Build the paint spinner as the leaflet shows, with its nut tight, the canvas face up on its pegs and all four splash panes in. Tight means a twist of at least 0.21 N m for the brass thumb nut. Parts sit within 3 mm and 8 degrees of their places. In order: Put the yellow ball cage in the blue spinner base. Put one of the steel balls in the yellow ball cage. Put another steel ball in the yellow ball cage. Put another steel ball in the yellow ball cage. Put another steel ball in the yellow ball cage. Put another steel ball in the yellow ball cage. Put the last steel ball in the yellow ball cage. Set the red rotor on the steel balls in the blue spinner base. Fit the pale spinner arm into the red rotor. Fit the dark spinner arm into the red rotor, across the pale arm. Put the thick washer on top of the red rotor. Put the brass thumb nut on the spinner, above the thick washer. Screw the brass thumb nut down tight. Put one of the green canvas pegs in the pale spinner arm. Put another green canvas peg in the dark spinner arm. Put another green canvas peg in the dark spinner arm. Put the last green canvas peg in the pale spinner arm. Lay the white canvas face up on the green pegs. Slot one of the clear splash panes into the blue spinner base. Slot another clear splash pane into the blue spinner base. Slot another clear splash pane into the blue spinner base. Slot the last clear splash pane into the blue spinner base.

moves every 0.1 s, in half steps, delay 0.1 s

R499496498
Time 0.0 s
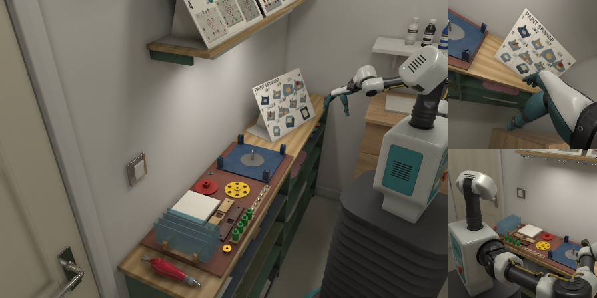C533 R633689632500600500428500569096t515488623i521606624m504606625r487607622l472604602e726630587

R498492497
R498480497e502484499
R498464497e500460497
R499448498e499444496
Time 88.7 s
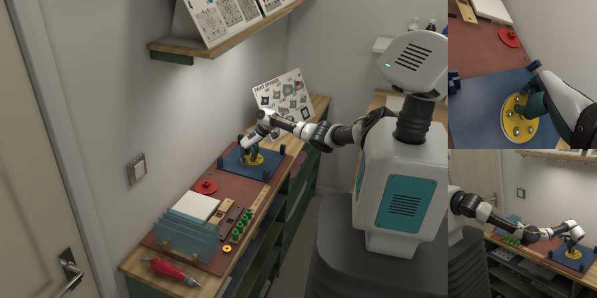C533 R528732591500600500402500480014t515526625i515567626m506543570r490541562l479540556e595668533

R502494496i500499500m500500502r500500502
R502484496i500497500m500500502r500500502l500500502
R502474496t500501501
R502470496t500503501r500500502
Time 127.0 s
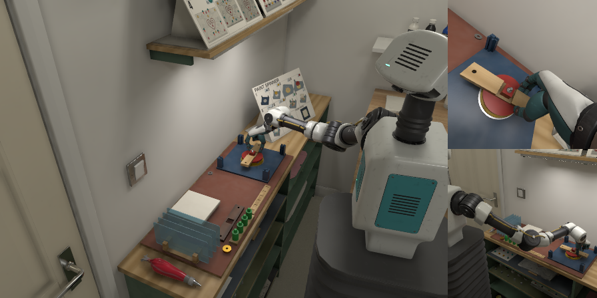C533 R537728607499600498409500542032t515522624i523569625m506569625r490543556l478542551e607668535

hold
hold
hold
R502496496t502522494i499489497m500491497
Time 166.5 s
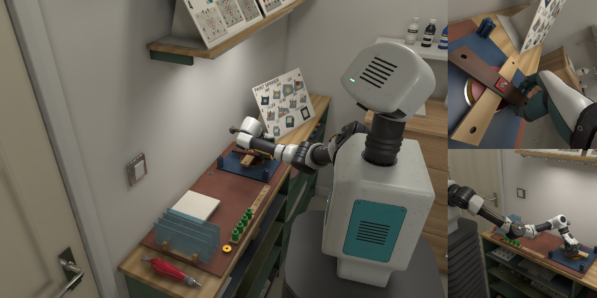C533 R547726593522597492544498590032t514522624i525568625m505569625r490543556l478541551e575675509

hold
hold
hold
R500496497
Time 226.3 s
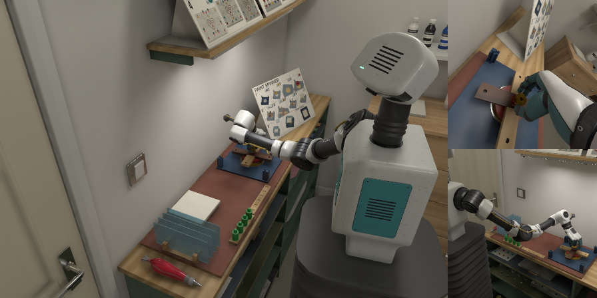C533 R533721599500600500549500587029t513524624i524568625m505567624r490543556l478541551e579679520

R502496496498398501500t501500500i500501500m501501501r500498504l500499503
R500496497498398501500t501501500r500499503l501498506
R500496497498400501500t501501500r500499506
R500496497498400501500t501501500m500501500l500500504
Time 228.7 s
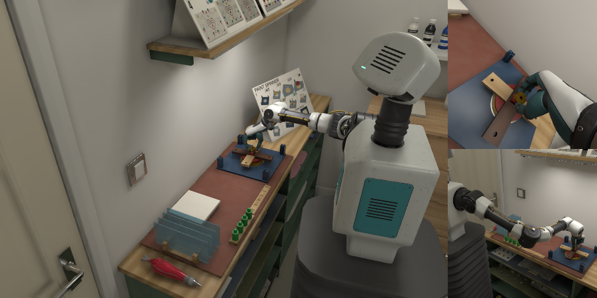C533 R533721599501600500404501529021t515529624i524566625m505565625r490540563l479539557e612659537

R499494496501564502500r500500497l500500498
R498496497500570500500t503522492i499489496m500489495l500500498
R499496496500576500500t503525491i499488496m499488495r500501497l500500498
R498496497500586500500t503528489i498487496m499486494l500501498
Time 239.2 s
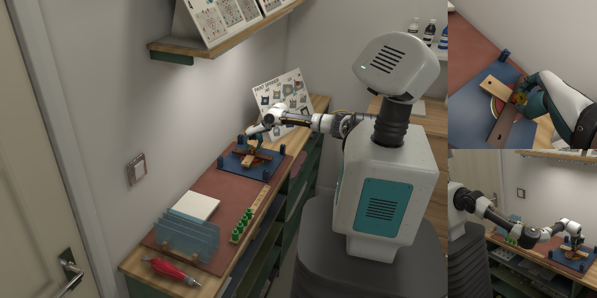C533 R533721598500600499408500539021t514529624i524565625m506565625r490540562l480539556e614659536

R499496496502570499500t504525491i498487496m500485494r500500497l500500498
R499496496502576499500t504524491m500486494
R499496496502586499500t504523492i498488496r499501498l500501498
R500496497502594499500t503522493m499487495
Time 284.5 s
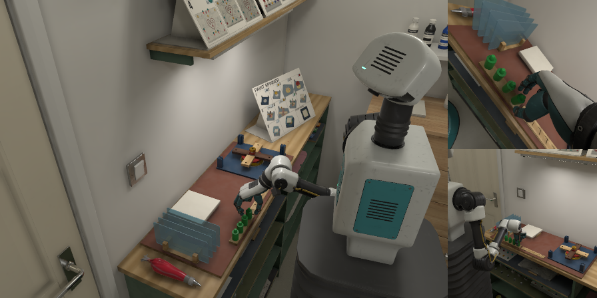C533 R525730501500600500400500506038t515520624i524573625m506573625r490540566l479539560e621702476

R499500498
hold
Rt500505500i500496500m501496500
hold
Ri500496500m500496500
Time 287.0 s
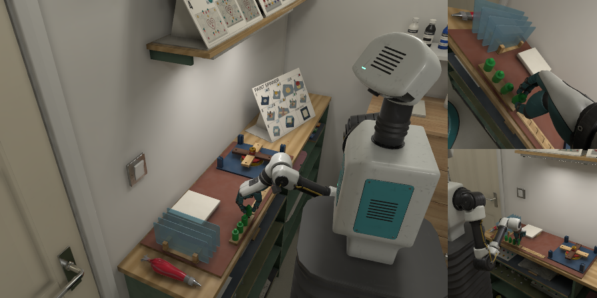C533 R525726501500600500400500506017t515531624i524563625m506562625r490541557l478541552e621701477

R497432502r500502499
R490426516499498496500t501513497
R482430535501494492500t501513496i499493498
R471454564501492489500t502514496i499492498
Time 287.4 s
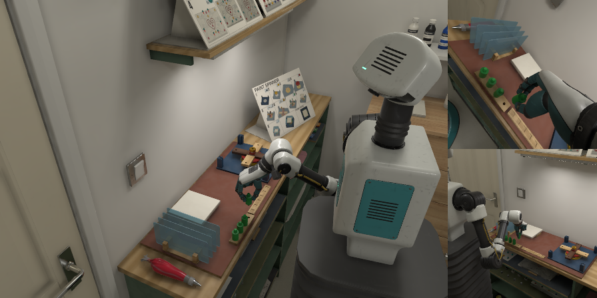C533 R524712503501600500400501505017t515531624i524563625m506562625r490543556l478542551e617700487

R464480587502490486500
R465494601502494486500
R473498605500498487500
R483500605501500492500
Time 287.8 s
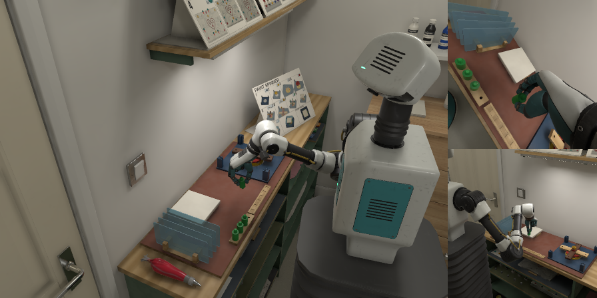C533 R518708522511599502401512500017t515531624i524563626m506562625r490543556l478542551e610688513

R490498607501502494500
R500498607501506494500
R504498609500508497500
R507500606500510500500
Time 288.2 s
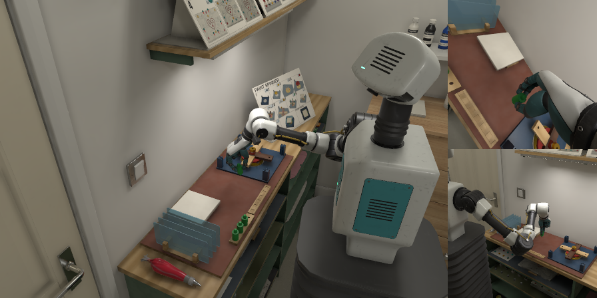C533 R516708545517599501401517502017t515531624i524563626m506562625r490543556l478542551e608675526

R513500604501512502500
R521498604501514502500
R525498605502514503500
R528498603502516506500
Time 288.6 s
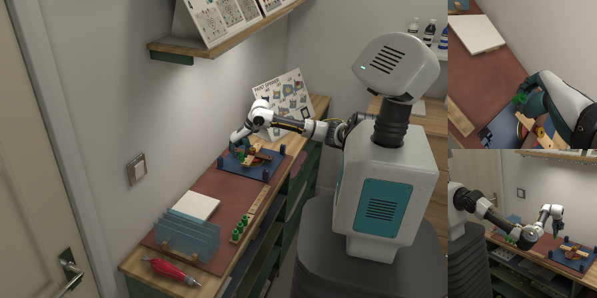C533 R520709568516599499402516511017t515531624i524563626m506562625r490543556l478542551e608666533

R532498602502518506500
R538498600502518506500
R542498595502518509500
R544498588503520510500
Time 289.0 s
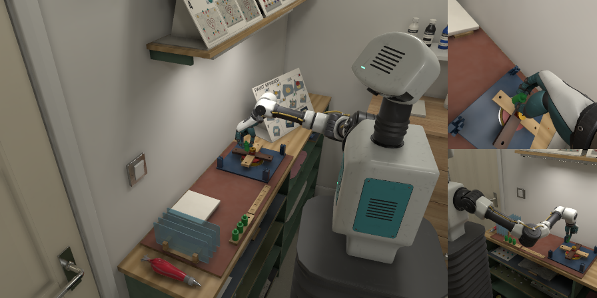C533 R526709590512599498403512523017t515531624i524563626m506562625r490543556l478542551e607660537

R543496581505518509500
R541498567503516508500
R538498561503516508500
R534498552503514508500
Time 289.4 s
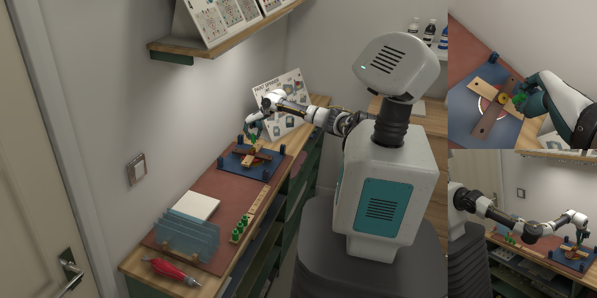C533 R535710607505600498407505535017t515531624i524563626m506562625r490543556l478542551e607656539

R532498544504512505500
R523504533504510505500
R517512522502506503500
R510516510501504502500
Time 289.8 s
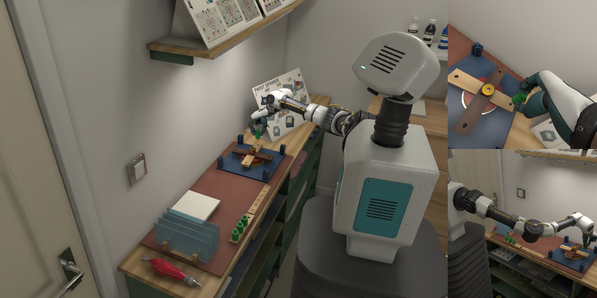C533 R540711617500600500410500543017t515531624i524563626m506562625r490543556l478542551e605655539

R503514500
R499508496
R501500494
hold
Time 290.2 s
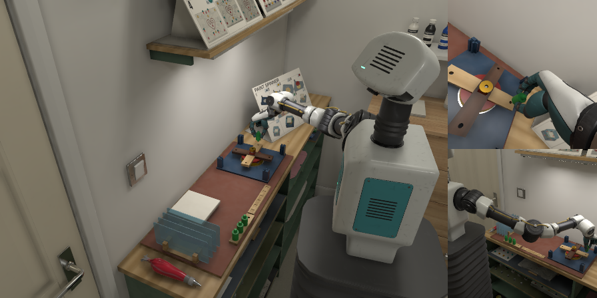C533 R541714618500600500410500544017t515531624i524563626m506562625r490543556l478542551e602656539

hold
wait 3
R502494496
R503492495t501513496i498491497m500493497
R502492493
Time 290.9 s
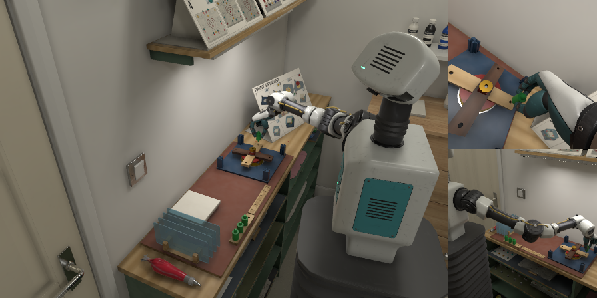C533 R541714618500600500410500544017t515531624i524563626m506562625r490543556l478542551e602656539

R502494493
hold
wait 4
R501498494
R501502494
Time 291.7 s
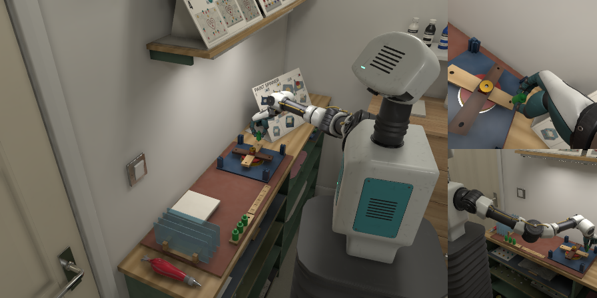C533 R541714618500600500410500544017t515531624i524562625m506562625r490543556l478542551e603656539

R501504494
R502506496501500502500
R502506496
R501506494
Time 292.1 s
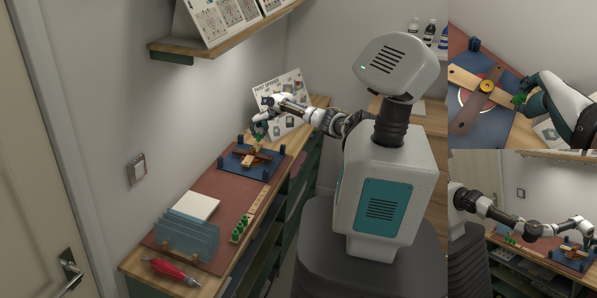C533 R541715618500600500410500544017t515531624i524562625m506562625r490543556l478542551e602657538

R501506494498500501500
R501506494
R501506494501500502500
R501506494
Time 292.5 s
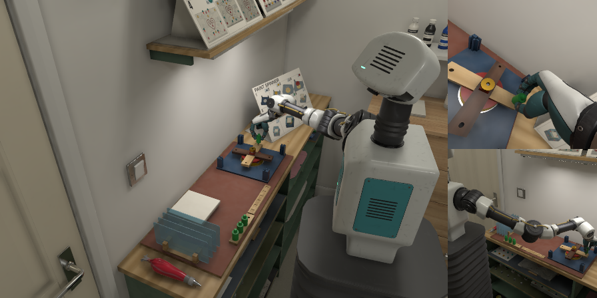C533 R541718618499600499410499544017t515531624i524562625m506562625r490543556l478542551e601658538

R503506495
R501506494
R501506494
R501506494
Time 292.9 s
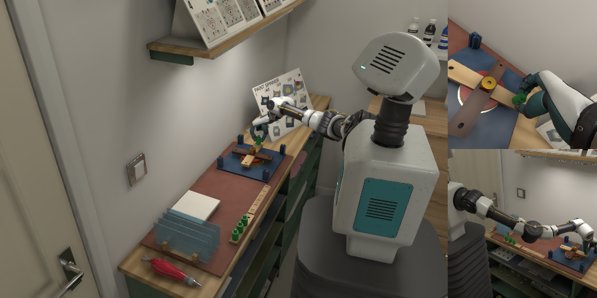C533 R541720618498600500410499544017t515531624i524562625m506562625r490543556l478542551e600659538

R501504494
R501500494
hold
hold
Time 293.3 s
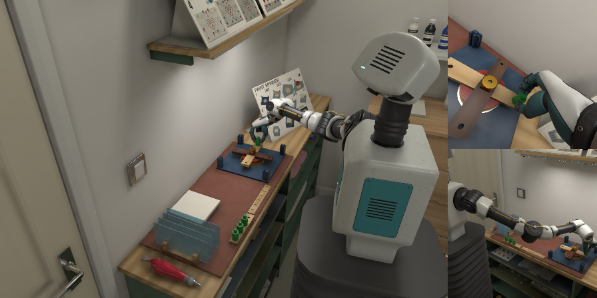C533 R541722618498600500410499544017t515531624i524562625m506562625r490543556l478542551e599659537

hold
R503496495500502500500
R505496493500504500500
R505496493500506500500
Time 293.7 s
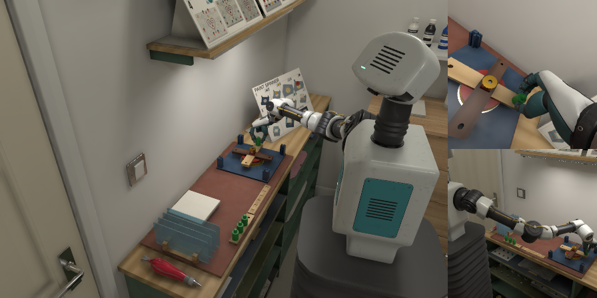C533 R541722617498600500410499544017t515531624i524562625m506562625r490543556l478542551e599659537

R505496493500506500500
R503496495500504500500
hold
hold
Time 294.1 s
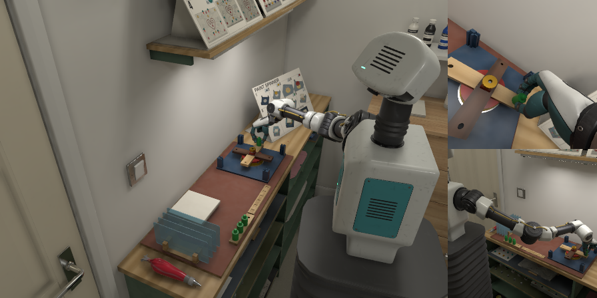C533 R542722617498600500412499548017t515531624i524562625m506562625r490543556l478542551e602659537

R501496494
hold
hold
hold
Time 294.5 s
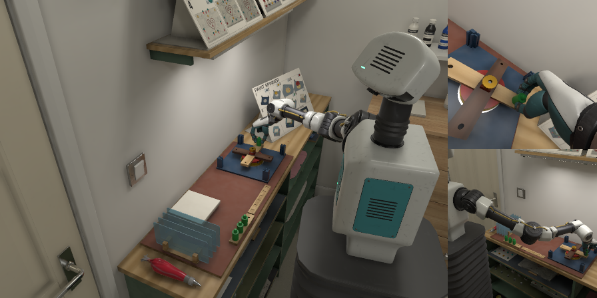C533 R542722617498600500412499548017t515531624i524562625m506562625r490543556l478542551e602659537

hold
Rt500507498i499496499m500497499
Rt500499500i500499500m500499500
Rt500498500i500502500m500502500
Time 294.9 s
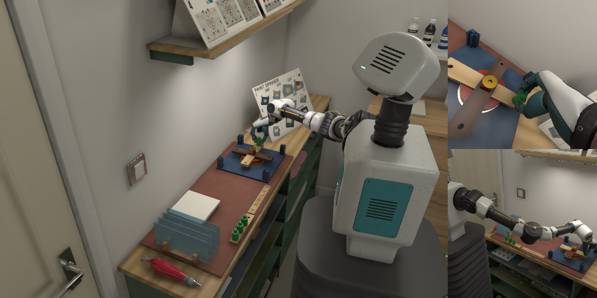C533 R542722617498600500412499548017t515530624i524562625m506562625r490543556l478542551e602659537

Rt500496500i500504500m500504500
Rt500494500i500508500m500508500r500499502l500499501
Rt500495500r500496503l501498505
Rt500498500r500499505l500499503
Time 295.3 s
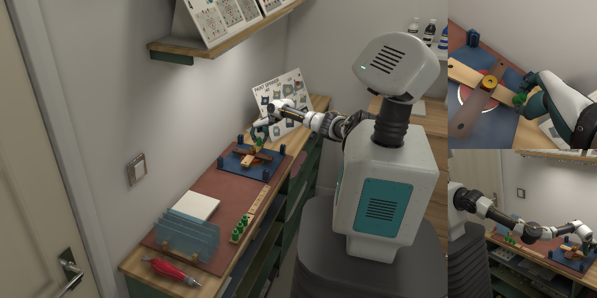C533 R542722617498600500412499548027t515525624i524567626m506567625r490543556l478542551e602659537

Ri500501500r500499503l501498503
R501486494r500501505l501498503
R501472494
R500456490t500497500i500502500m500502500r500501503
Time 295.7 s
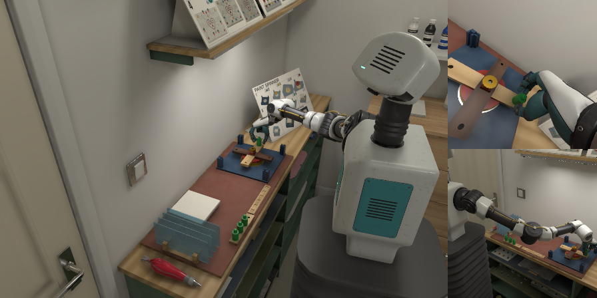C533 R542721617498600500412499548033t515523624i524571626m506570625r490541562l479539556e603659537

R494450479499498498500r500500502l500500502
R482458458498492497500t500498500
R467480429493486495500r500499501
R455498408492482493500r500499501l500501501
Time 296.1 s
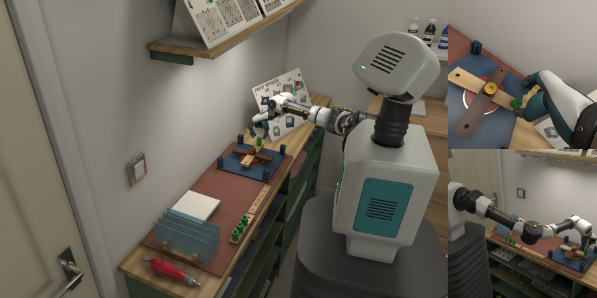C533 R540713613500600499411500546037t515521624i524573626m506572625r490541565l479538559e609654539

R452502400491480492500
R453502399492480493500
R457502397492482493500
R462504397492482493500
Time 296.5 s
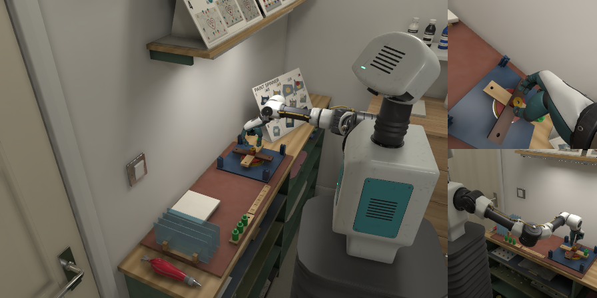C533 R531714593505600494406507533037t515521624i524573626m506572625r490540566l479539560e613656538

R467504396493482495500
R470504394493484498500
R473502394493484498500
R474502393493486498500
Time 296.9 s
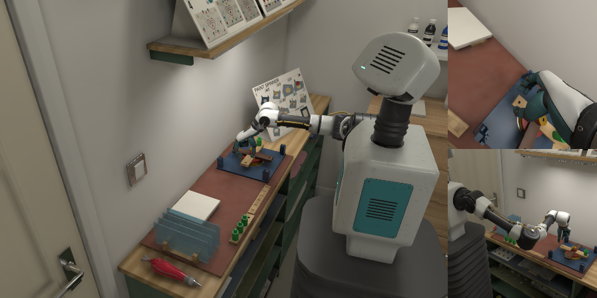C533 R524715572510599491403512520037t515521624i524573626m506572625r490540566l479539560e614660536

R476502392494486499500
R481504392494488499500
R484504393496488501500
R486504392496490501500
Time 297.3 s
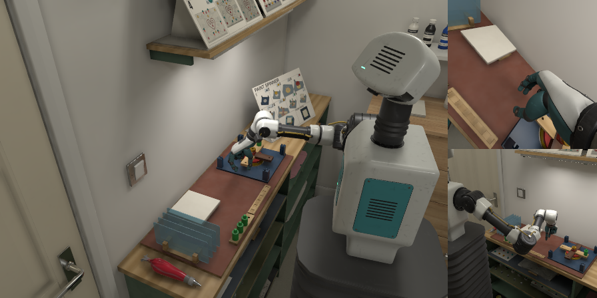C533 R519716549512599488401513510037t515521624i524573626m506572625r490540566l479539560e614669531

R490504393495490504500
R494506390495492504500
R498506392497496505500
R499506396495498507500
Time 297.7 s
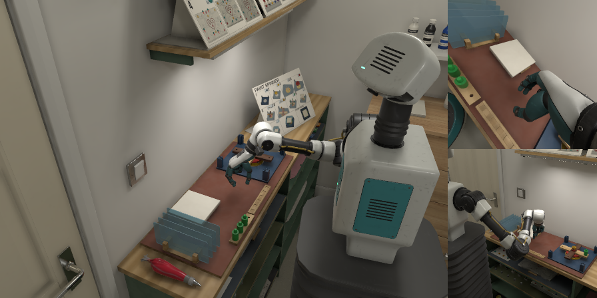C533 R517718527511598486401511503037t515521624i524573626m506572625r490540566l479539560e614681520

R504506405493500508500
R509504414495500507500
R510504423496502508500
R509504437496504508500
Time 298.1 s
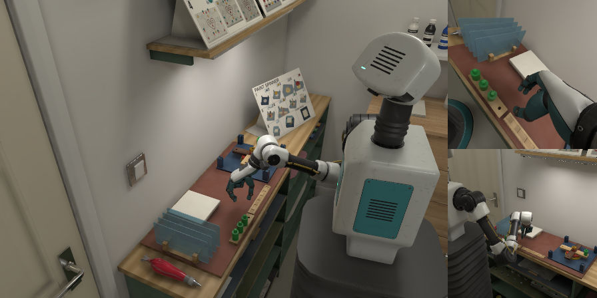C533 R518719506506598482400506502037t515521624i524573626m506572625r490540566l479539560e615694503

R509504447497504505500
R507502457497504505500
R504502466498502504500
R503500478
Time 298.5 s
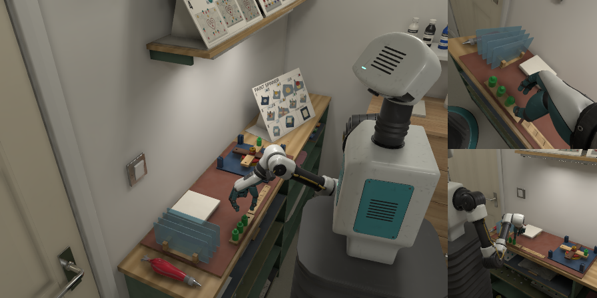C533 R520720495500598480400501505037t515521624i524573626m506572625r490540566l479539560e617700487

hold
R500498497500500500500
hold
hold
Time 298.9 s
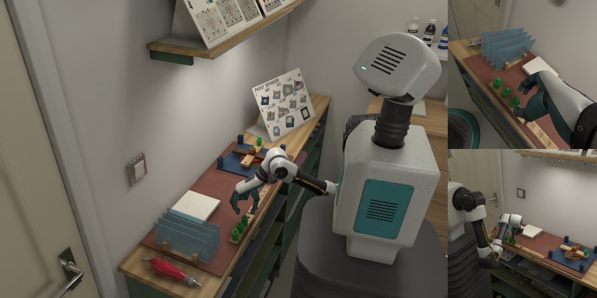C533 R521720492499598480400500505037t515521624i524573626m506572625r490540566l479539560e617701482

hold
hold
R496498498
R493500498
R494502499
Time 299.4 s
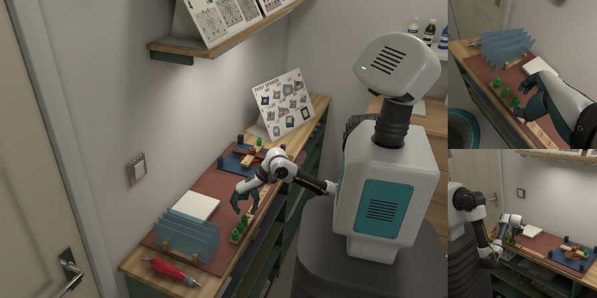C533 R521720492499598479400500505037t515521624i524573626m506572625r490540566l479539560e617701482

hold
hold
hold
hold
hold
